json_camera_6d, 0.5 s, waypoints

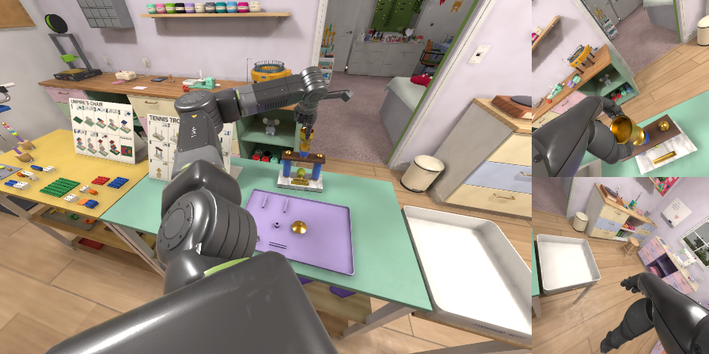R 508 224 89, 1 73 68, 91 -29 29, 96, tips 15 -12 123, 21 106 124, 4 106 125, -13 107 122, -28 104 102. L 156 -170 700, 1 73 68, -14 67 -73, 46, tips 17 -17 124, 24 -78 125, 6 -77 125, -10 -43 56, -22 -42 51. Base. Head 66 42. Camera 613, -1 -73 -68
{"right": {"position": [0.508, 0.224, 0.089], "rotation": [-0.412, -0.614, 0.673, 0.911, -0.288, 0.294], "gripper": 0.096, "thumb": [0.015, -0.012, 0.123], "index": [0.021, 0.106, 0.124], "middle": [0.004, 0.106, 0.125], "ring": [-0.013, 0.107, 0.122], "little": [-0.028, 0.104, 0.102]}, "left": {"position": [0.156, -0.170, 0.700], "rotation": [0.990, 0.087, -0.110, -0.140, 0.673, -0.726], "gripper": 0.046, "thumb": [0.017, -0.017, 0.124], "index": [0.024, -0.078, 0.125], "middle": [0.006, -0.077, 0.125], "ring": [-0.010, -0.043, 0.056], "little": [-0.022, -0.042, 0.051]}, "base": [0.000, 0.000, 0.000], "head": [1.147, 0.738]}

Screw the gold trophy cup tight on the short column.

{"right": {"position": [0.508, 0.225, 0.089], "rotation": [-0.411, -0.614, 0.673, 0.911, -0.288, 0.294], "gripper": 0.096, "thumb": [0.015, -0.012, 0.123], "index": [0.021, 0.106, 0.124], "middle": [0.004, 0.106, 0.125], "ring": [-0.013, 0.107, 0.122], "little": [-0.028, 0.104, 0.102]}, "left": {"position": [0.157, -0.170, 0.699], "rotation": [0.980, 0.126, -0.154, -0.199, 0.666, -0.719], "gripper": 0.031, "thumb": [0.014, -0.043, 0.118], "index": [0.023, -0.063, 0.123], "middle": [0.006, -0.064, 0.122], "ring": [-0.011, -0.043, 0.056], "little": [-0.022, -0.042, 0.051]}, "base": [0.000, 0.000, 0.000], "head": [1.146, 0.738]}
